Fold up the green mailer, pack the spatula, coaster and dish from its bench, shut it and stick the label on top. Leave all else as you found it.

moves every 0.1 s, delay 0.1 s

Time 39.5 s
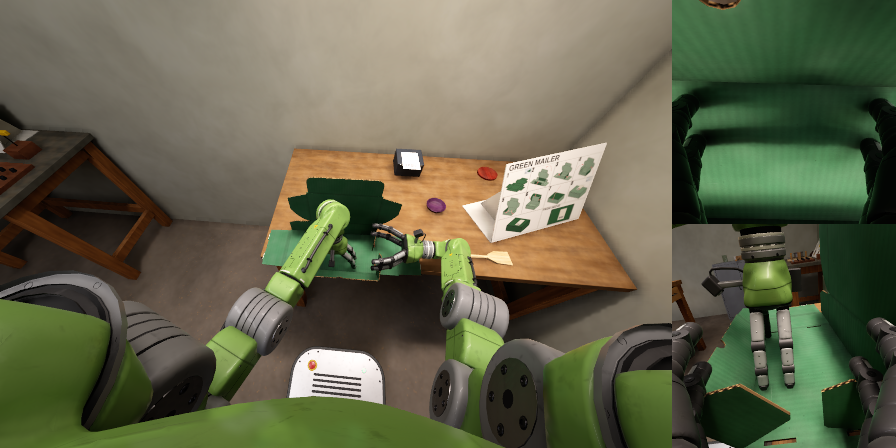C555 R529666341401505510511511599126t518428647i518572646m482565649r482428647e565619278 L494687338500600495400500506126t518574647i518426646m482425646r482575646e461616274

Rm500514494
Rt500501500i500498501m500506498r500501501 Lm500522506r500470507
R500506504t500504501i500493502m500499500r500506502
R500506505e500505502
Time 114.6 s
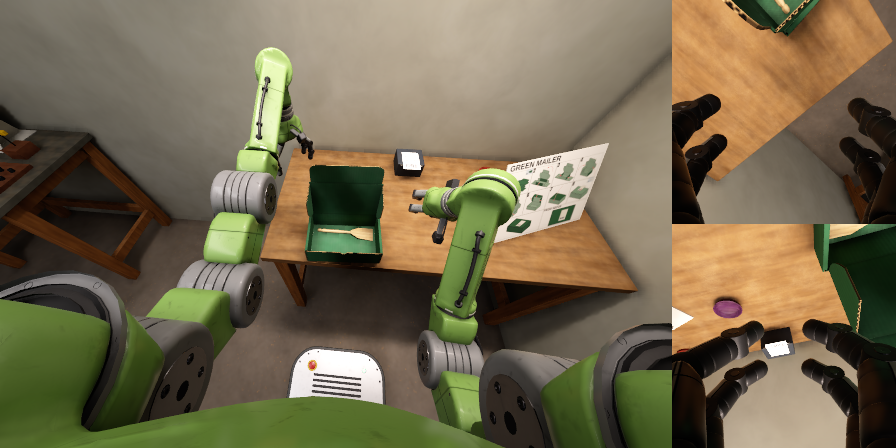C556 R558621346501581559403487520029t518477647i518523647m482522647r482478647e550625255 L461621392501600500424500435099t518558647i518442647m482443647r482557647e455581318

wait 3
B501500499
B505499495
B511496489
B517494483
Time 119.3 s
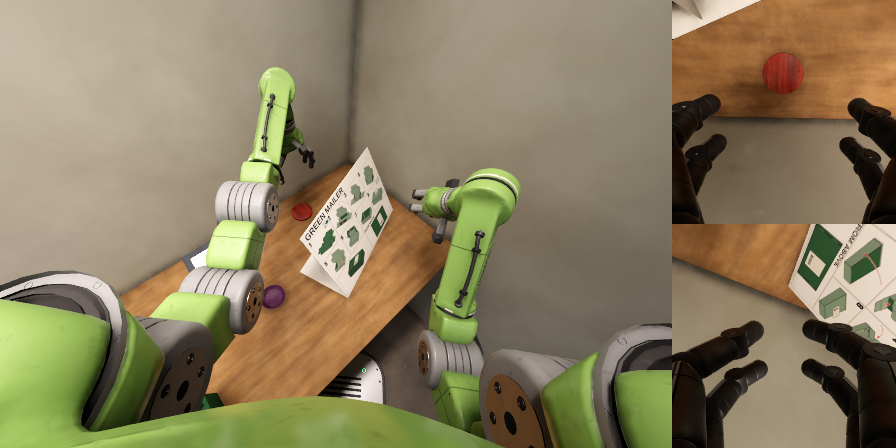C556 R558621347501581559403487520029t518477647i518523647m482522647r482478647e550625256 L461632392501600499424500435099t518558647i518442647m482443647r482557647e454588317

L499542497501500501500
L499543497
L499540497
L499526498
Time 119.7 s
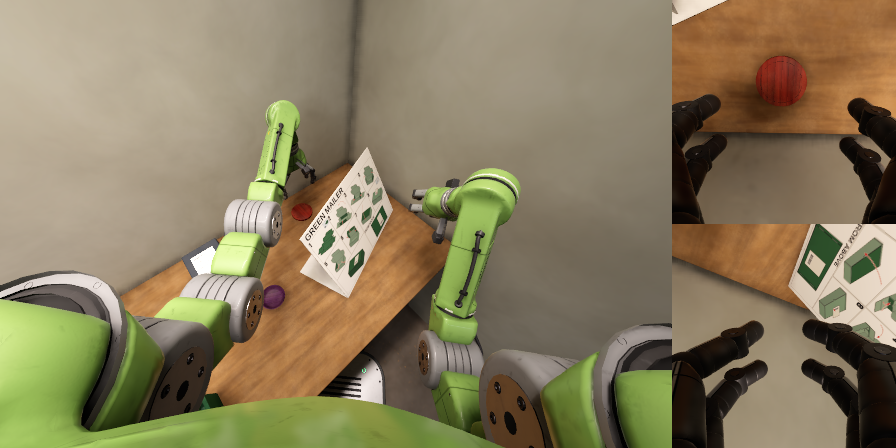C556 R558621346501581559403487520029t518477647i518523647m482522647r482478647e550625255 L461648391500600500424500435099t518558647i518442647m482443647r482557647e454599315

hold
hold
hold
hold
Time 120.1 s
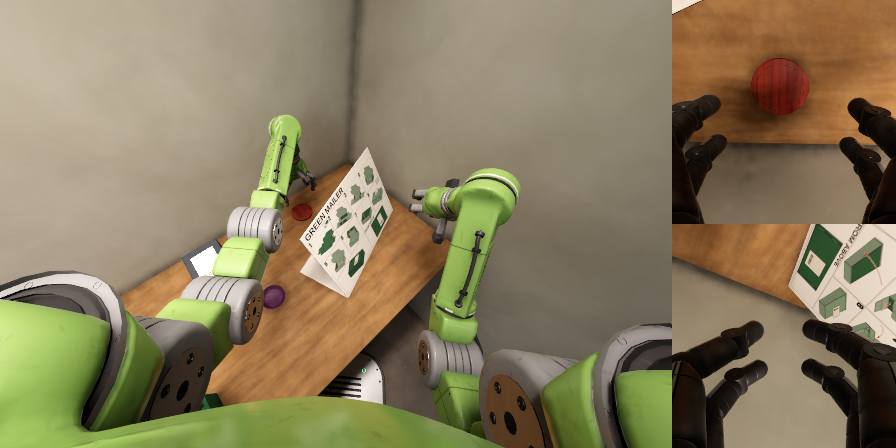C556 R558621346501581559403487520029t518477647i518523647m482522647r482478647e550625255 L460657391500600500424500435099t518558647i518442647m482443647r482557647e454603314

hold
hold
R499500498
hold
hold
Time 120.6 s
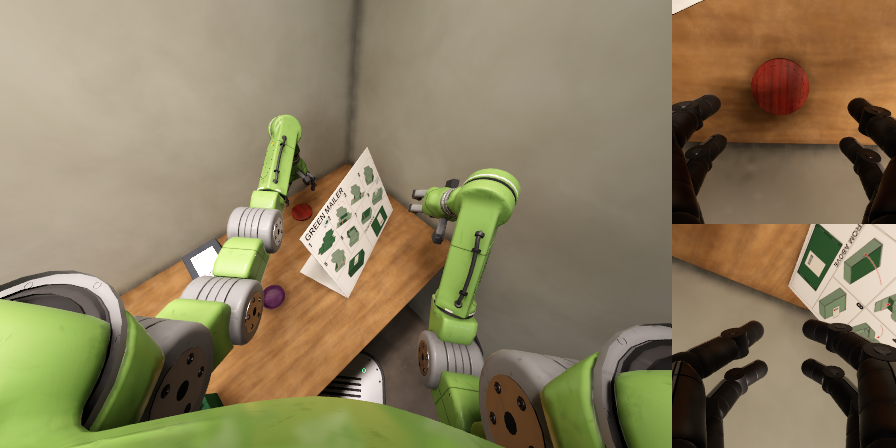C556 R558621346501581559403487520029t518477647i518523647m482522647r482478647e549625255 L460657391500600500424500435099t518558647i518442647m482443647r482557647e454603314

hold
L500518500
L499536502
L499546502
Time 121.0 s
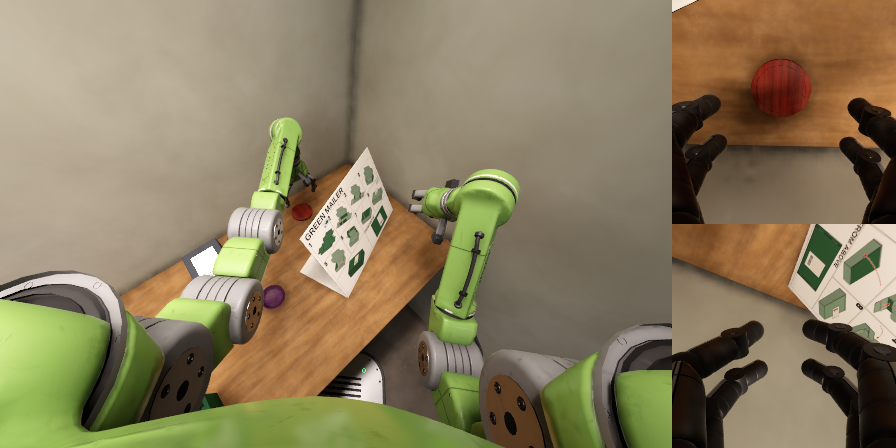C556 R558621346501581559403487520029t518477647i518523647m482522647r482478647e549625255 L460662391500600500424500435099t518558647i518442647m482443647r482557647e454604315

L499543504
L499540502
L499533501
L499528499
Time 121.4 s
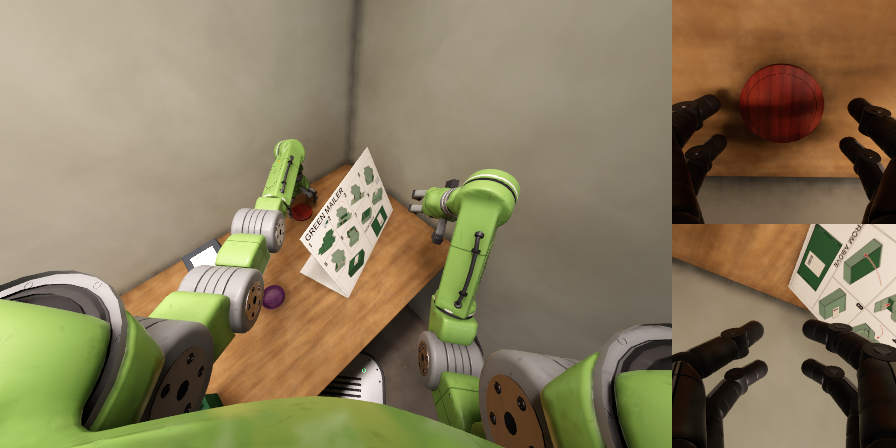C556 R558621346501581559403487520029t518477647i518523647m482522647r482478647e549625255 L460679393500600499424499435099t518558647i518442647m482443647r482557647e454607316

L500524498
L500515499
hold
hold
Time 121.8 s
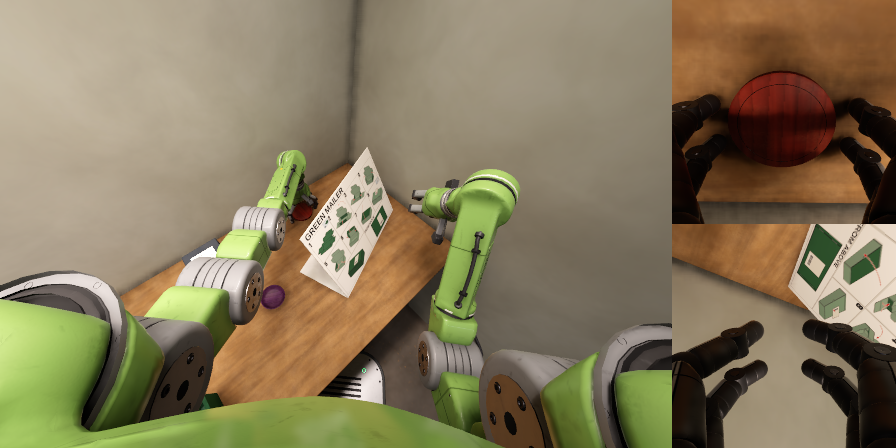C556 R558621346501581559403487520029t518477647i518523647m482522647r482478647e549625255 L460688393500600500424500435099t518558647i518442647m482443647r482557647e454607318

Lt500495500i500502500m500502500r500498500
Lt500489500i500508500m500508500r500492500
Lt500487500i500511500m500512500r500488500
Lt500492500i500512500m500512500r500488500
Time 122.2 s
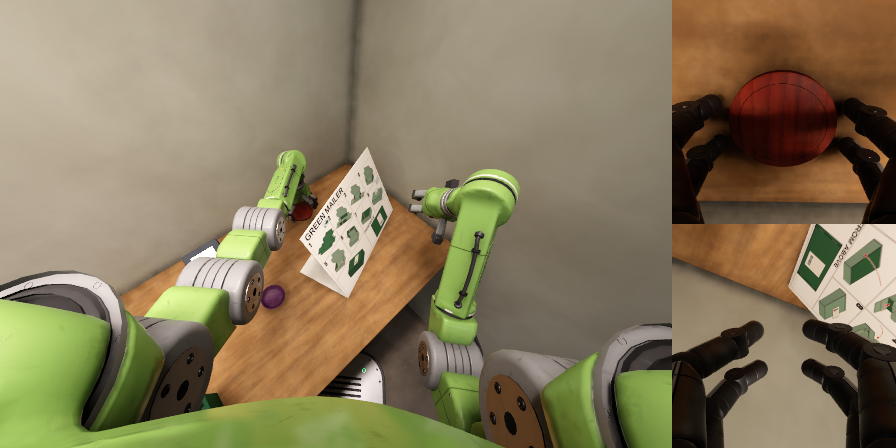C556 R558621346501581559403487520029t518477647i518523647m482522647r482478647e549625255 L460688393500600500424500435089t518550647i518446647m482446647r482554647e454607318

Lt500496500i500511500m500505500r500490500
Lt500509500i500505500m500499500r500495500
Lt500506500i500501500m500501500r500499500
Lt500498500i500510500m500511500r500490500
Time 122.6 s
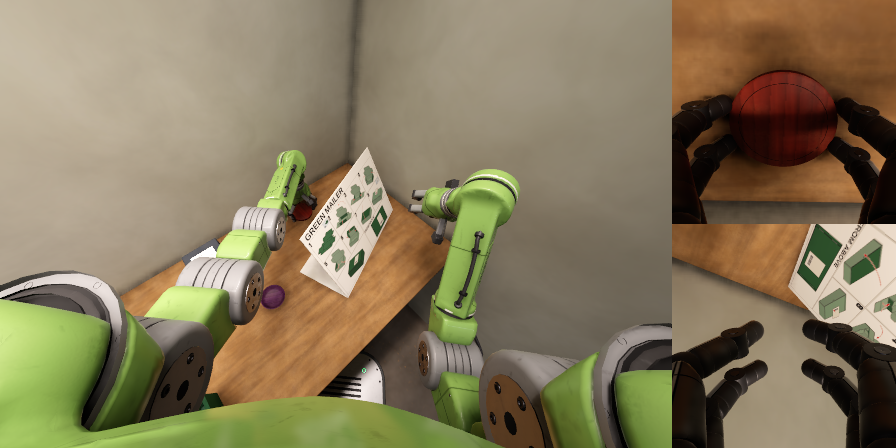C556 R558621346501581559403487520029t518477647i518523647m482522647r482478647e549625255 L460688393500600500424500435082t518550647i518452647m482452647r482546646e454607318

Lt500487499i500520498m500521498r500480498
Lt500483499i500527497m500527497r500473497
Lr500473496
Li500524497m500523497
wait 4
L499482498
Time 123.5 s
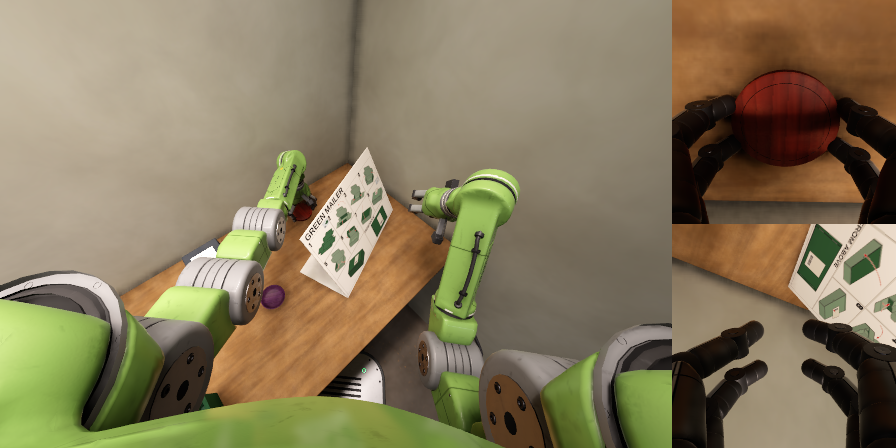C556 R558621346501581559403487520029t518477647i518523647m482522647r482478647e549625255 L460688393500600500424500435076t519547647i518456646m482456646r482546646e454607318

L499464498
L500452499
L500451498e500492498
L500451498500500500500e500491502
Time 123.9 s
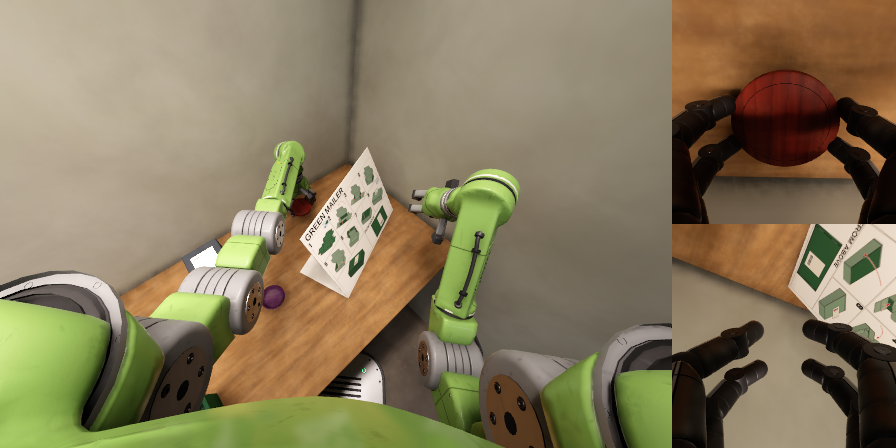C556 R558621346501581559403487520029t518477647i518523647m482522647r482478647e549625255 L460679393500600500424500435076t519547647i518456646m482456646r482546646e454607315

L500451499501501501500e501489501
L500449499505504502500
L500445498509508503500
L500444497511509503500
